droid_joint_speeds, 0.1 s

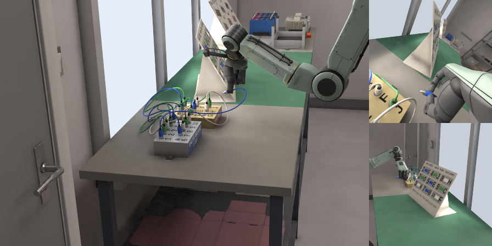R joints 13 15 103 -36 -102 63, 563 -225 82, 4 0 -100, 4 -100 0, 0, tips 22 42 128, 26 67 131, 8 54 76, -14 52 68. Torso joints 733. Base. Camera 274 1637 673, 23 -91 -35, -97 -23 -4

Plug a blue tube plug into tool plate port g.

[-0.03, 0.02, 0.18, 0.17, 0.09, -1.19, 1.00, 0.000, 0.000, 0.000, 0.000, 0.000, 0.000, 0.000, 0.000, 0.000, 0.000, 0.000, 0.000, 0.000, 0.000, 0.000, 0.00]
